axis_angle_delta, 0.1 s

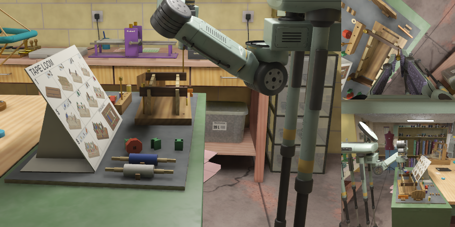R 505 -262 1099, 7 -8 -99, -83 -56 -1, 10. Base. Camera 400 1306 1306, 9 -95 -29, -100 -10 0

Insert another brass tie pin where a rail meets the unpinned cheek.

position: 0.0 0.0 -2.0; rotation: -0.40 0.91 0.02 0.1; gripper: 0.6
base: 0.0 0.0 0.0
